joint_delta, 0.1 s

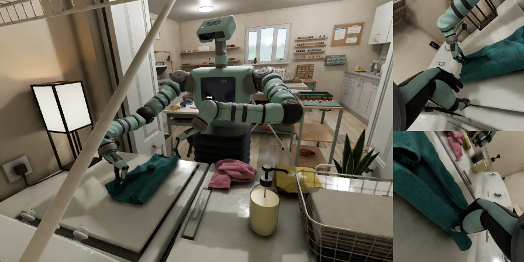R joints 55 27 -12 47 93 -93 -58, 626 -227 51, 26 -6 -96, 9 100 -4, 0, tips 12 33 106, 19 41 105, 4 41 106. L joints 67 37 -65 108 59 -72 62, 480 -21 126, 21 -3 -98, -69 70 -17, 26, tips 13 -20 105, 18 -59 105, 3 -59 105. Torso joints 343. Base. Camera 1065 296 470, -86 -38 -35, -38 92 -6

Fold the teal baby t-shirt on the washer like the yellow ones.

R496496475536464505534501t503528487i496483491m500490494 Lt500500500i500500500m500500500 B500500500
